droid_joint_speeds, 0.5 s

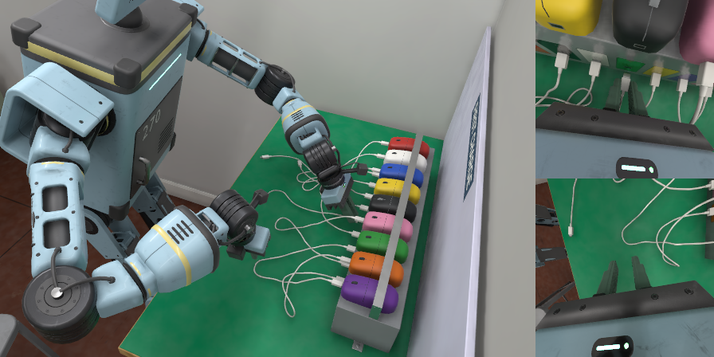R joints 72 62 -68 123 83 -74 -29, 383 -217 142, 3 34 -94, 100 -7 0, 25. L joints 74 15 -78 76 33 -66 57, 608 47 52, 54 -7 -84, -15 -99 -2, 14. Torso joints 485. Base. Camera 555 -798 917, -16 72 -67, 97 24 3

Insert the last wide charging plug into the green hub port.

[0.00, 0.00, 0.00, 0.00, 0.00, 0.00, 0.00, 0.77, 0.01, -0.04, 0.01, -0.08, 0.01, 0.02, -0.02, 1.00, 0.000, 0.000, 0.000, 0.000]
